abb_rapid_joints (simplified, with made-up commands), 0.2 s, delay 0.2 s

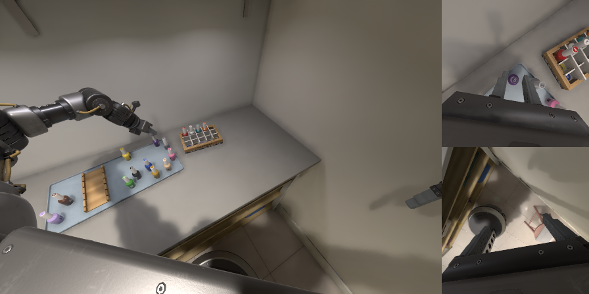R joints -15 116 12 120 -73 19 129, 364 -518 229, 0 0 -100, 0 -100 0, 110. L joints 87 62 -96 88 -51 -9 -77, 628 468 104, 49 -9 -87, -19 -98 0, 31. Torso joints 721. Base. Head 10 48. Camera 128 14 615, 66 12 -74, 17 -98 0
T_ROB_R: MoveAbsJ [-14.8,116.0,11.7,120.0,-73.1,19.2,129.0], v10, fine, tool0;
T_ROB_R: g_MoveTo 110.0;
T_ROB_L: MoveAbsJ [86.6,62.1,-96.4,88.4,-51.4,-8.8,-77.4], v10, fine, tool0;
T_ROB_L: g_MoveTo 30.5;
Set_torso [720.8];
Set_base [0.0,0.0,0.0];
Set_head [10.0,47.8];

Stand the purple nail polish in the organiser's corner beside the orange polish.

T_ROB_L: MoveAbsJ [84.3,61.8,-96.7,87.6,-48.9,-9.3,-78.2], v80, fine, tool0;
Set_base [0.1,0.0,0.0];
